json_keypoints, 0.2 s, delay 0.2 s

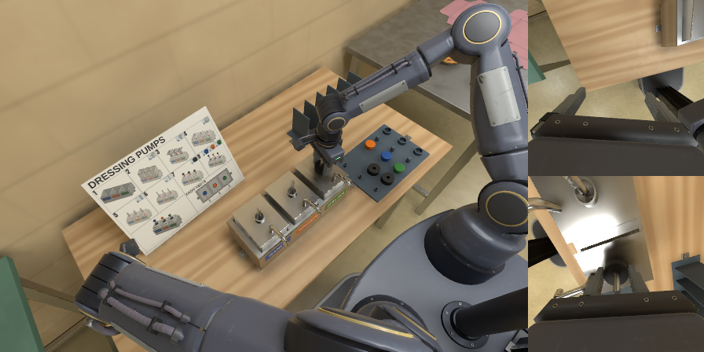R 466 -97 164, 0 0 -100, 97 -24 0, 43. L 359 447 303, 0 0 -100, -35 -94 0, 110. Base. Camera 157 346 906, 45 -32 -83, -64 -76 -5
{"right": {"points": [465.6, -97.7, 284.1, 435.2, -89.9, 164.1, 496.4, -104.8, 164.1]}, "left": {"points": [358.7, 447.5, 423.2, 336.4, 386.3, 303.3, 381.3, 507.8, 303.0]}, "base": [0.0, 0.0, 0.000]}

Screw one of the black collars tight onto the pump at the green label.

{"right": {"points": [466.3, -98.4, 283.3, 456.1, -74.7, 163.4, 476.5, -120.4, 163.1]}, "left": {"points": [358.6, 447.5, 423.2, 336.3, 386.4, 303.3, 381.2, 507.9, 303.0]}, "base": [0.0, 0.1, -0.001]}
